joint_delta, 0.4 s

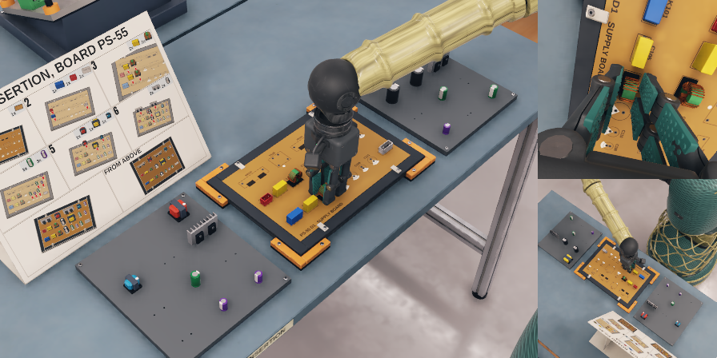R joints 123 27 67 112 -64 -75 -20, 630 15 44, 0 0 -100, 100 9 0, 22. Torso joints 440. Camera -68 724 1102, 53 -44 -72, -63 -77 0

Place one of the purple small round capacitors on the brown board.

R510500504495512492495500
